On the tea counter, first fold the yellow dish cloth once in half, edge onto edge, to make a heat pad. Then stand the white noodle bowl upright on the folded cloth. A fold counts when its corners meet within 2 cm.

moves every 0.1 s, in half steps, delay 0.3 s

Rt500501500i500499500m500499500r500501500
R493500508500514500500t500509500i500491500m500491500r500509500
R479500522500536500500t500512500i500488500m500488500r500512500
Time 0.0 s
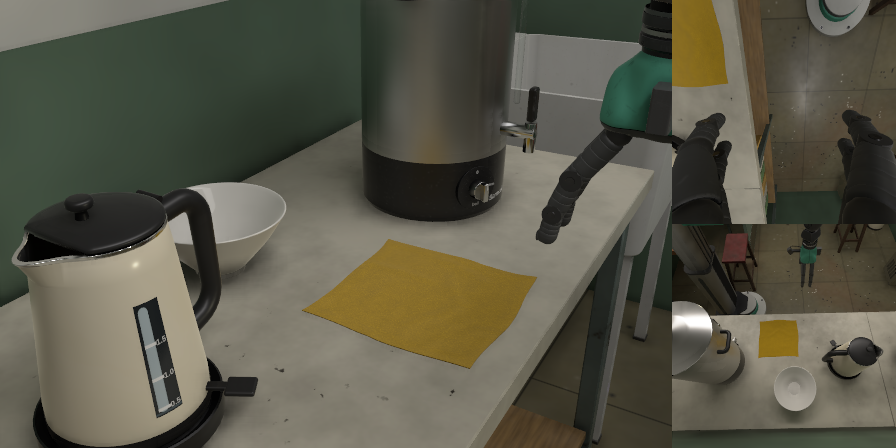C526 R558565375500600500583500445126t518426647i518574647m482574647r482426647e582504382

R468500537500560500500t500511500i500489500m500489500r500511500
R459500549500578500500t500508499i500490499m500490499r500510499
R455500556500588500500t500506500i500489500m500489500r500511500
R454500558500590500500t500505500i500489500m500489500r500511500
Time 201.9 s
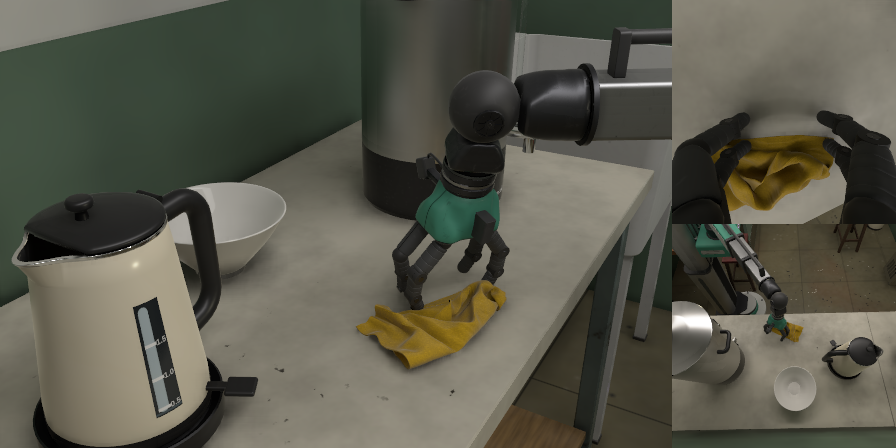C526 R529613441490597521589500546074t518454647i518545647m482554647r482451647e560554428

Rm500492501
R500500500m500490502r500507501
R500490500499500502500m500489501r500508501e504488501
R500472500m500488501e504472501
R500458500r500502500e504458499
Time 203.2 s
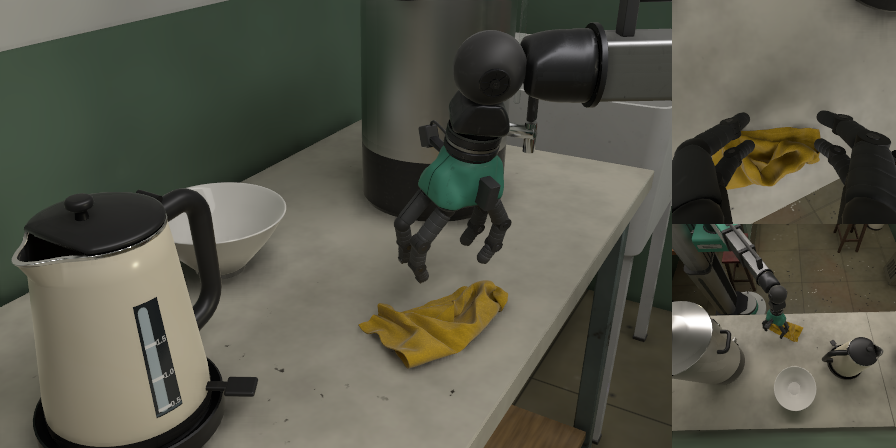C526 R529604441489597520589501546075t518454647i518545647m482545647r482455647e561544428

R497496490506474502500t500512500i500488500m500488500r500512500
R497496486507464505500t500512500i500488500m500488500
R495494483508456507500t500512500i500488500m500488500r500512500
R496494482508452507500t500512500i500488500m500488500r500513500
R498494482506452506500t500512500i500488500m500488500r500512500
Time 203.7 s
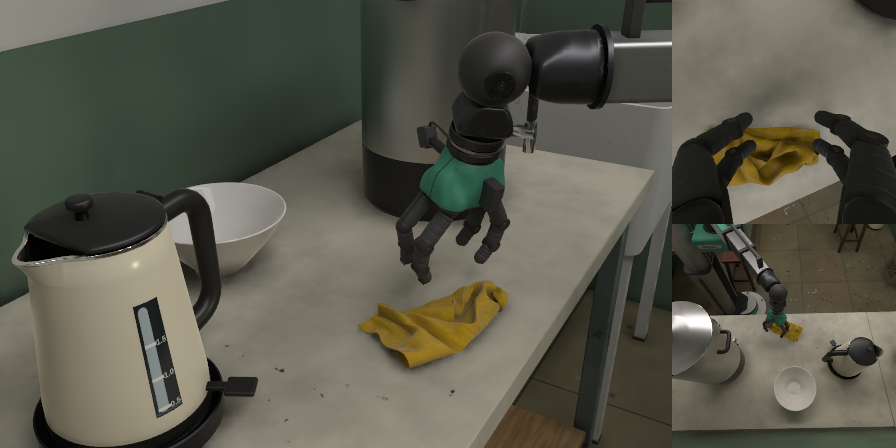C526 R529603440485596522582500557059t518462647i518538647m482538647r482462647e564544426

R497494484506454508500t500507498i500489497m500489497r500511497
R498492482505454510500t500503500i500497500m500497500r500503500
R498492482505452510500t500505499i500493498m500493498r500508498
R498492482505452510500t500512497i500484495m500484495r500516495
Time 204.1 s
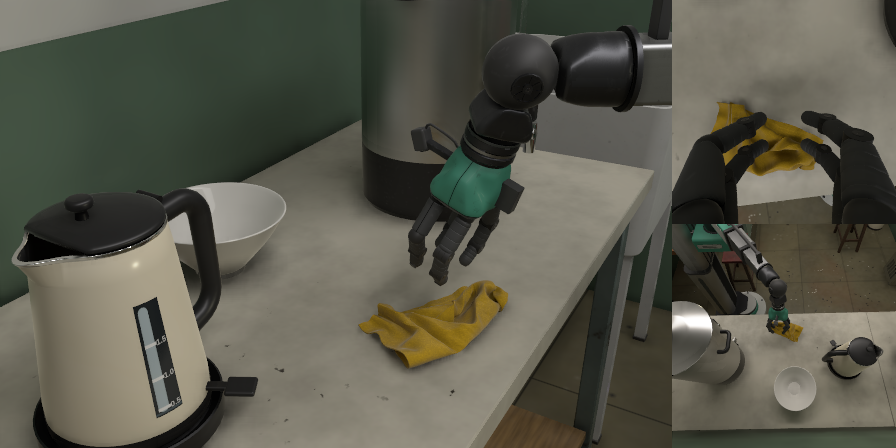C526 R528602436473594519557500582031t518477647i518524647m482524647r482476647e570544424

R500492483503452510500t500502499i500497499m500497499r500504499
R500490483502452511500t500496501i500505502m500505502r500494502
R499490485500454511500
R502490484500454511500i500506502
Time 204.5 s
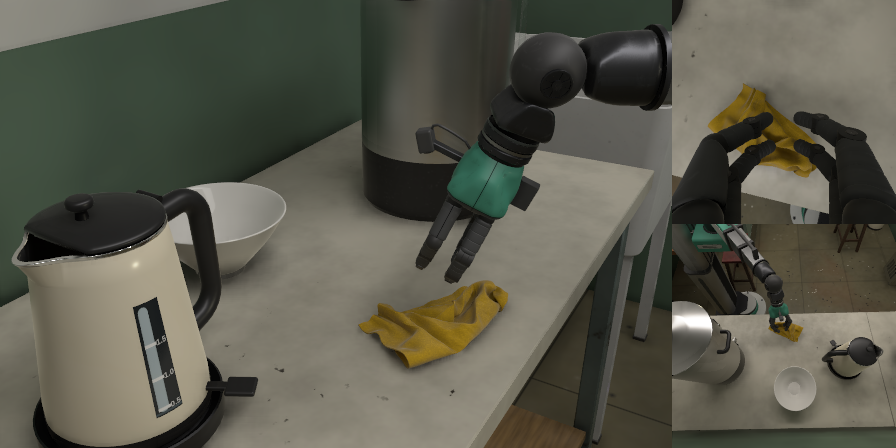C526 R527600432460591510524500597010t518486644i518512643m482512643r482488643e577544426

R502490484499452510500
R501490485499452510500
R500492489499462508500
R501494492498474506500
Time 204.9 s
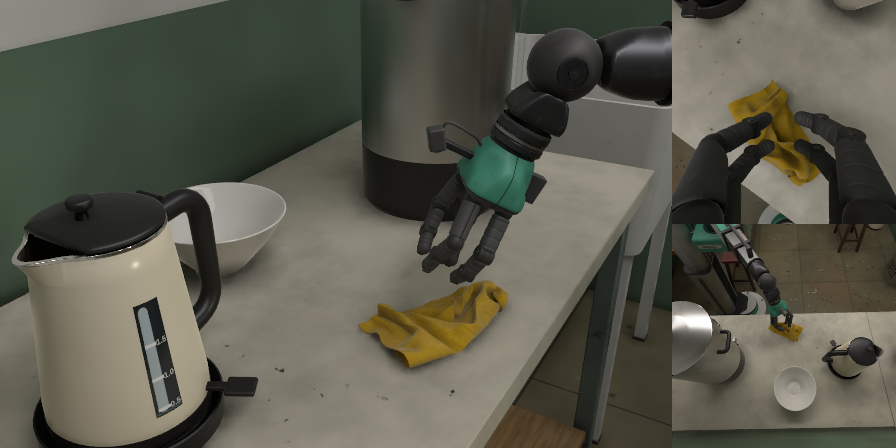C526 R527598428452587495489500599025t518480646i518520646m482520646r482480646e582544430

R499496496499486504500
hold
R500500500
hold
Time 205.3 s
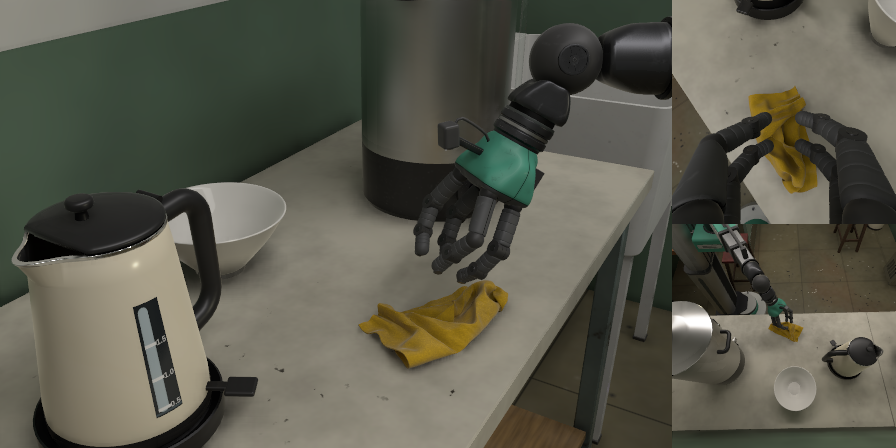C526 R527596425450585481464500593025t518479646i518521646m482520646r482479647e582544434

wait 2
R500506500
R500518500e497518501
R500532500e497530501
R500536500e497534501
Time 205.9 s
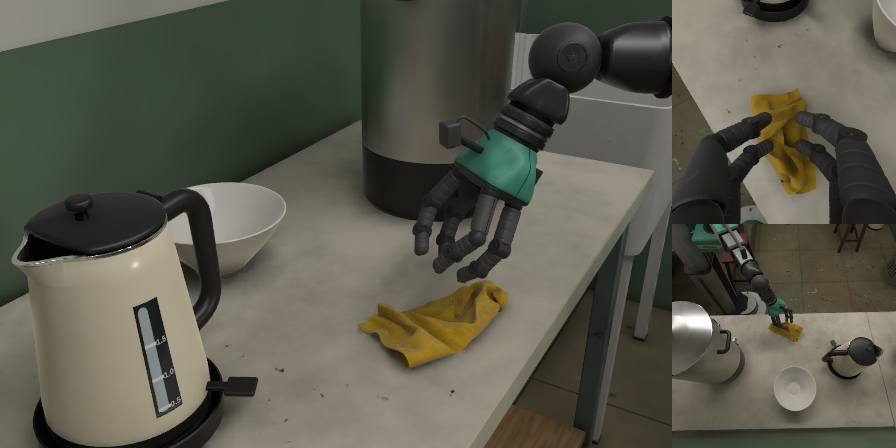C526 R527596425450584481464499593025t518479646i518521646m482520646r482479647e582544435

R500526500e497526501
hold
R500502500
R500500500
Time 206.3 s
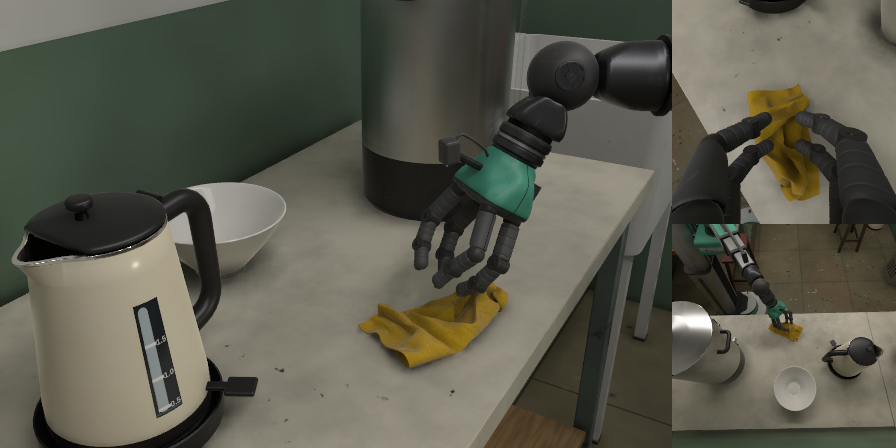C526 R527602425450584481464499593025t518479646i518521646m482520646r482479647e582551435

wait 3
R497500501
hold
R499500502
hold
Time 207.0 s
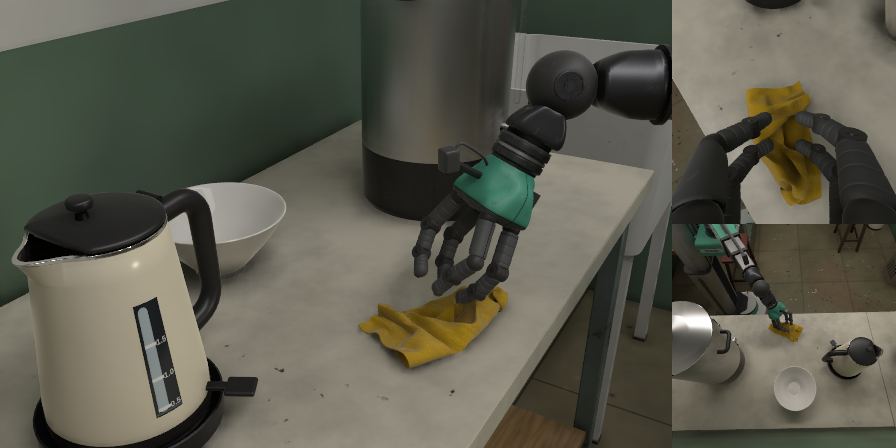C526 R526603425450584481464499593025t518479646i518521646m482520646r482479647e582551435

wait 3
R500502500
R500504500
R500504500
R500506500
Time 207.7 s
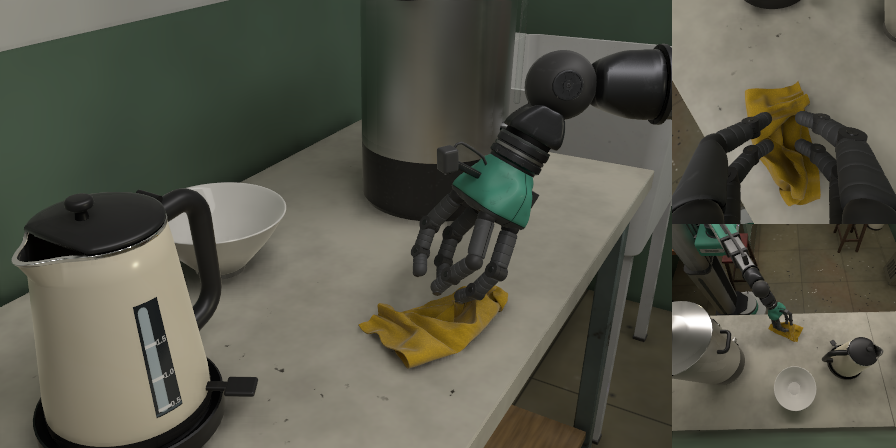C526 R526603425450584481464499593025t518479646i518521646m482520646r482479647e582551435

R500508500
R500508500
R500508500
R500510500
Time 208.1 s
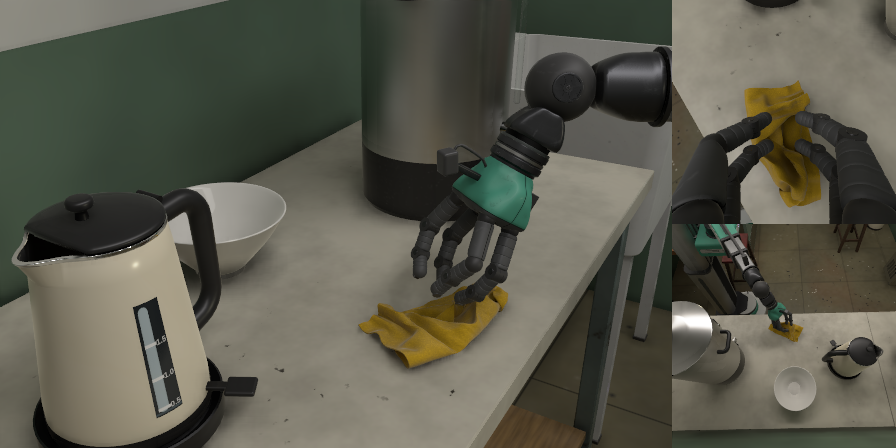C526 R526604425450584481464499593025t518479646i518521646m482520646r482479647e582552435

R500510500
R500510500
R500510500
R500510500
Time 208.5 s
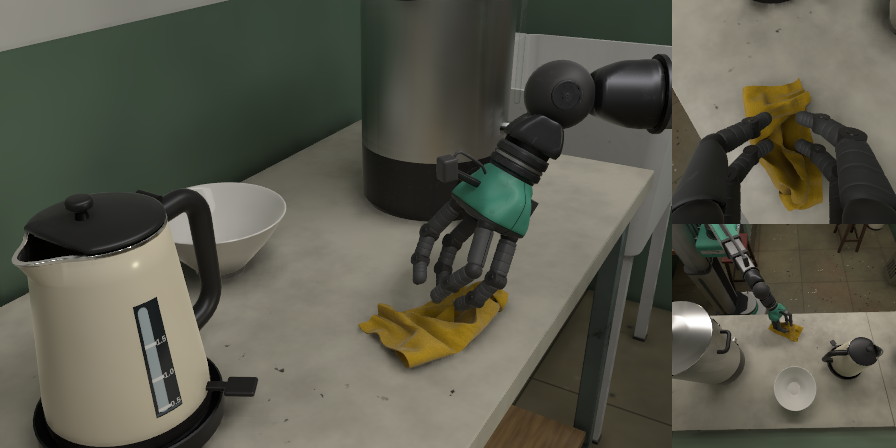C526 R526606425450584481464499593025t518479646i518521646m482520646r482479647e582554435

R500508500
R500506500
R500506500
R500506500
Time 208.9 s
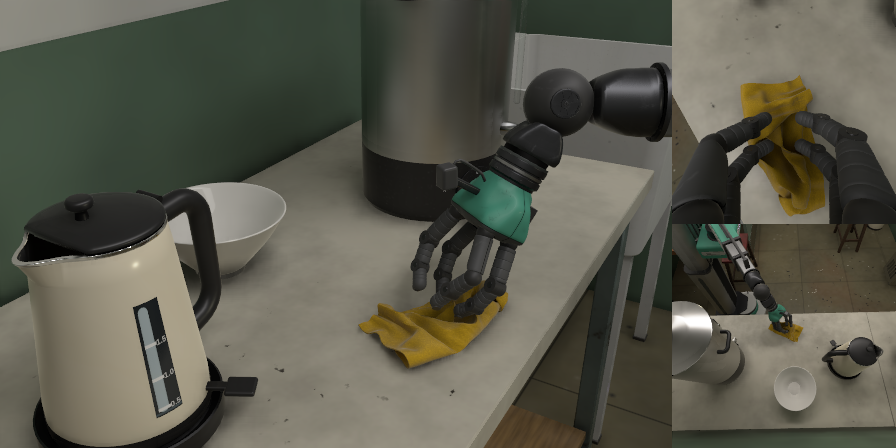C526 R526608425450584481464499593025t518479646i518521646m482520646r482479647e582557435

R500504500
R500502500
hold
hold
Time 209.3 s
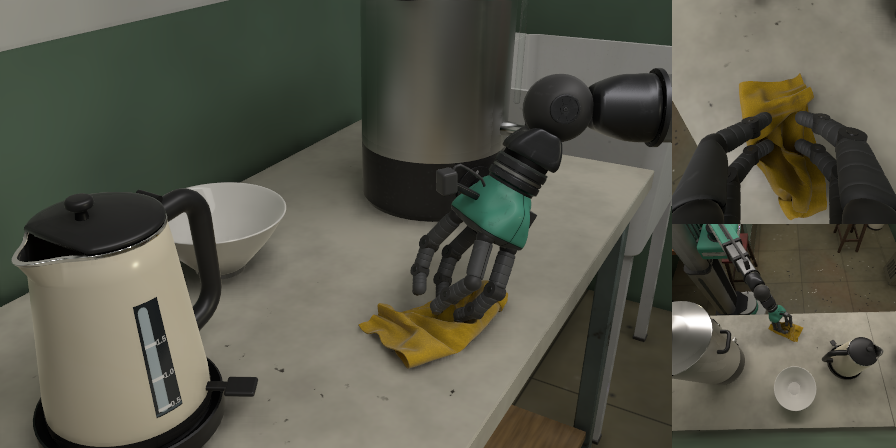C526 R526610425450584481464499593025t518479646i518521646m482520646r482479647e582558435

R500504500
R500506500
R500506500
hold
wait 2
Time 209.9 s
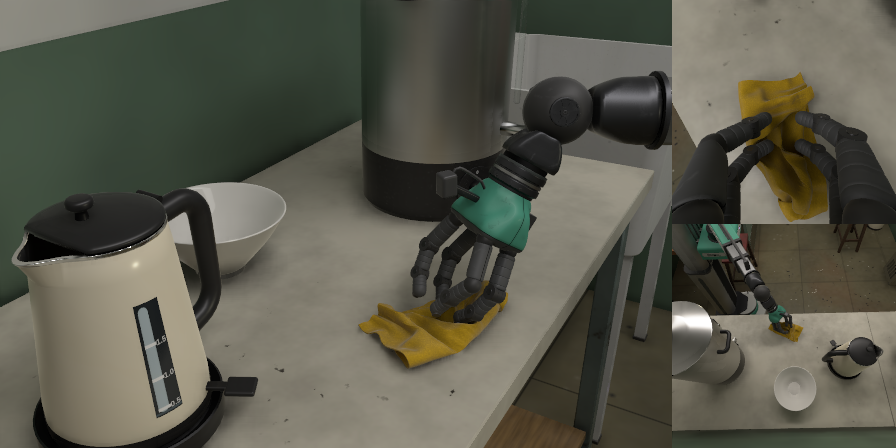C526 R526610425450584481464499593025t518479646i518521646m482520646r482479647e582559435

Rt500504500i500496500m500496500r500505500
hold
Rt500504500i500496500m500496500r500505500
Rt500504500i500496500m500496500r500505500
Rt500504500i500496500m500496500r500505500
Rt500504500i500496500m500496500r500505500
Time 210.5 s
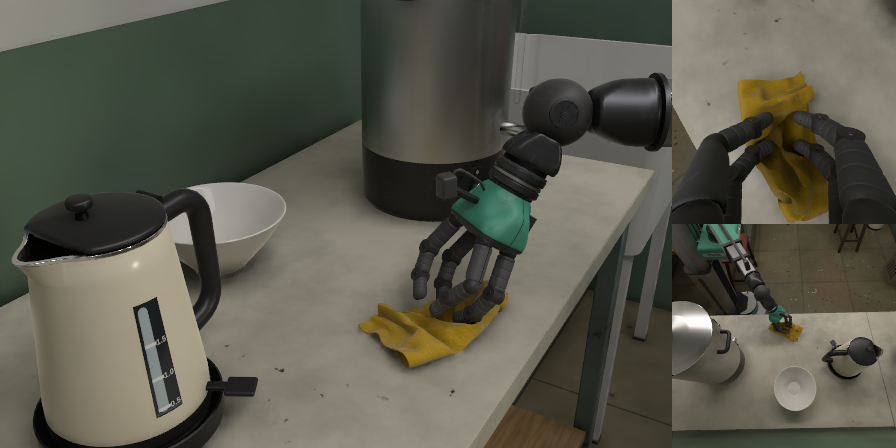C526 R526611425450584481464499593019t518483646i518518646m482517646r482483647e582559435

Rt500504500i500496500m500496500r500505500
Rt500504500i500496500m500496500r500505500
Rt500504500i500496500m500496500r500505500
Rt500504500i500495500m500495500r500505500
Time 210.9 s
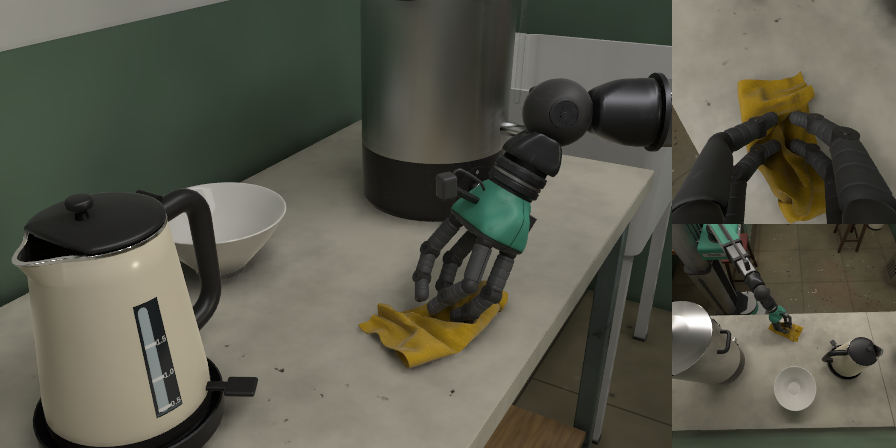C526 R526611425450584481464499593010t518488646i518513646m482513646r482488647e582559435

Rt500504500i500495500m500495500r500505500
Rt500504500i500495500m500495500r500506499
Rt500504500i500495500m500494499r500507499
Rt500505500i500494500m500493499
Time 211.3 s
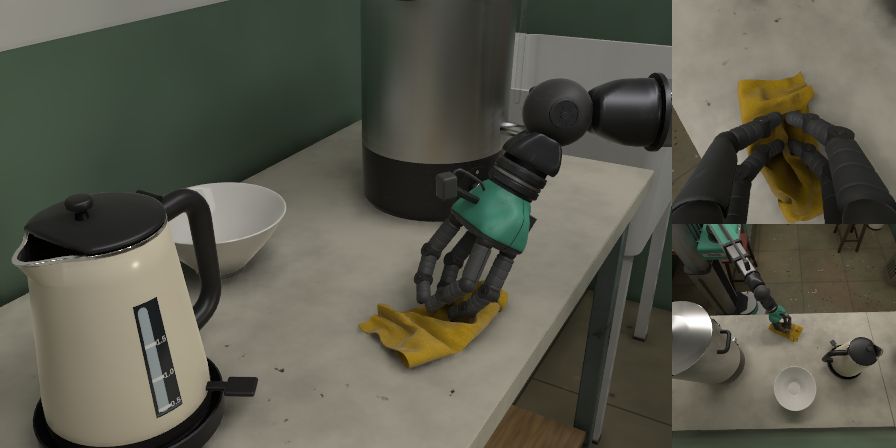C526 R526611425450584481464499593000t518493646i518509646m482509647r482493647e582559435

R499500502t500506500i500493499m500497499r500504498
Rt500505498i500492497m500491497r500510496
Rt500513493i500480490m500479490r500522489
Rt500522487i500468480m500467481r500534480
R499500502t500527483i500461472m500459473r500542471
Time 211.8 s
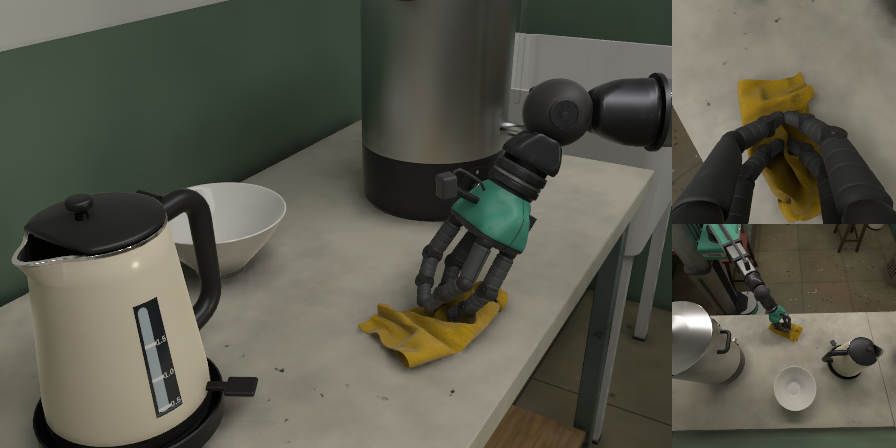C526 R526611426450584481464499593000t518495648i518507649m482509648r482493649e582559435

Rt500527483i500461472m500459472
Rt500526483
hold
Rr500541470
hold
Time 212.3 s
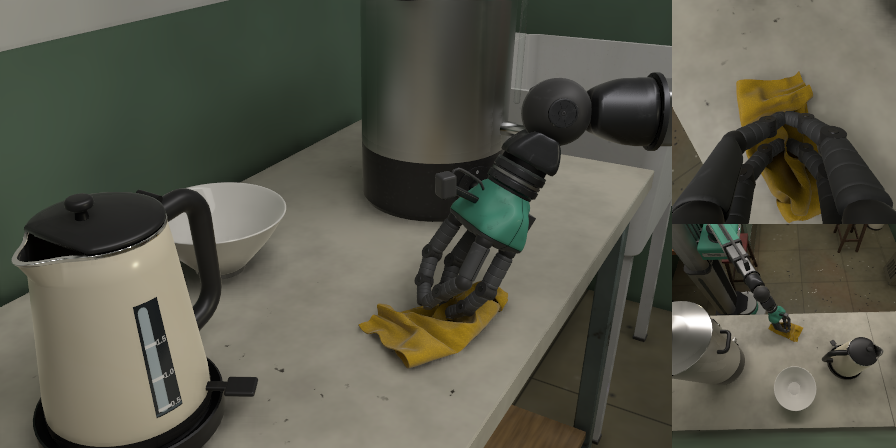C526 R526611426450584481464499593000t518497647i518506648m482507648r482494649e582559435

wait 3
R500490500e497488501
R500474500e497472501
R500462500e497462501
R500466500e497464501
R500480500e497478501
Re497492501
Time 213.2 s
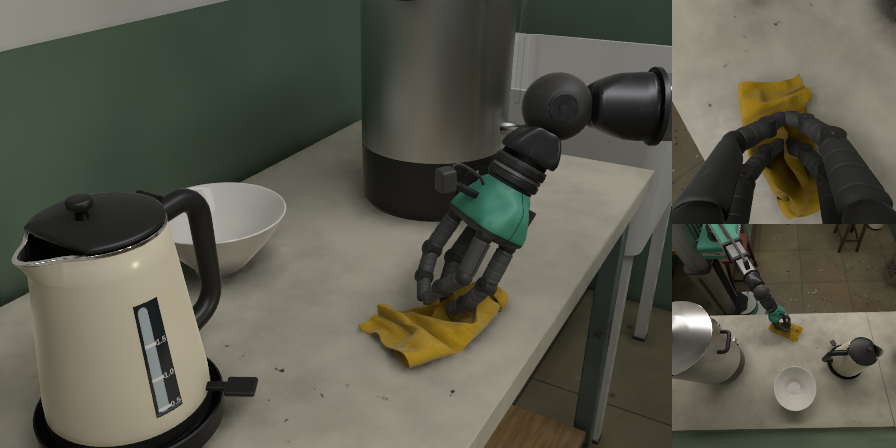C526 R526607426450584481464499593000t518497647i518506648m482507648r482494649e582554435

hold
hold
hold
hold
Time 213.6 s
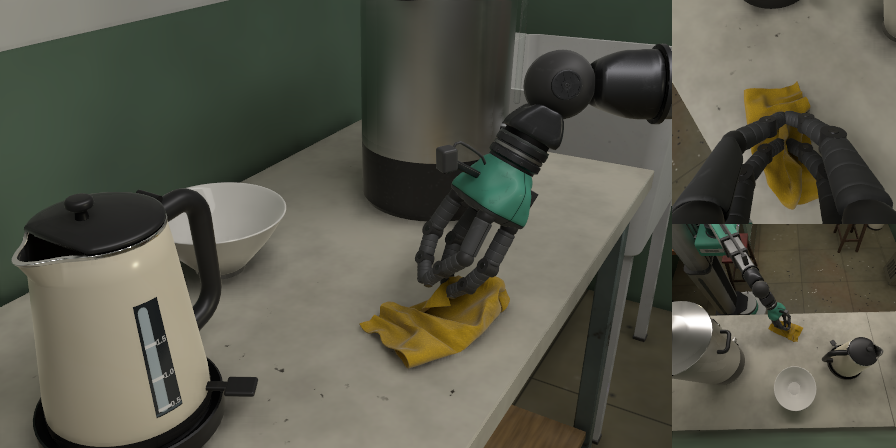C526 R526603426450584481464499593000t518497647i518506648m482507648r482494649e582551435

R500494506497502503500
R502488513495506509500
R505482521495508513500
R506480525495510515500
R505480527495512513500
R505482527495512513500
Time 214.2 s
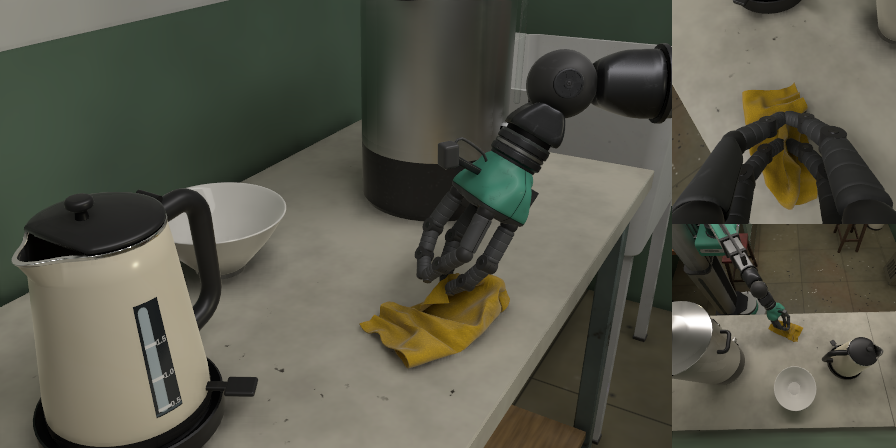C526 R526601428446582480466500594000t518497647i518506648m482507648r482494649e585551438

R509484529498512512500
R509488529499510510500
R506490524500508506500
R505492517499506504500
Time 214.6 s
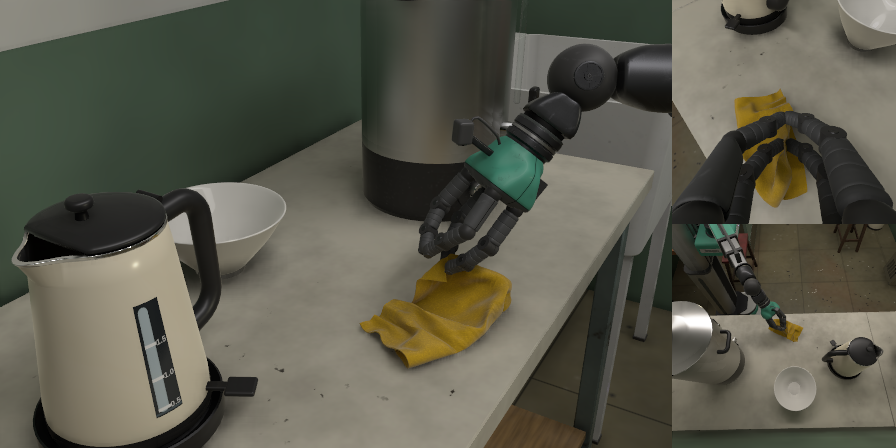C526 R527597434436575483474501597000t518497647i518506648m482507648r482494649e592551441

R504496508499504502500
hold
hold
hold
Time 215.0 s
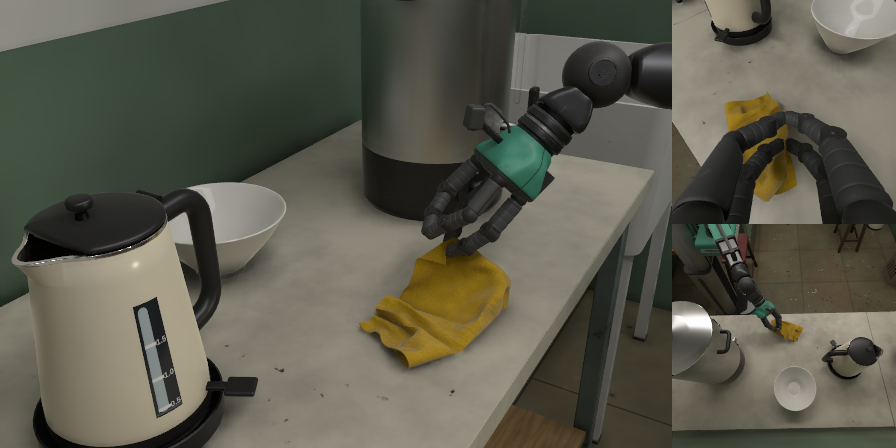C526 R529595438432572486480500598000t518497647i518506648m482507648r482494649e595551443

hold
R502500501
R510494495499496504500
R519488488499494510500
R528484482498492512500
R534482476496488511500
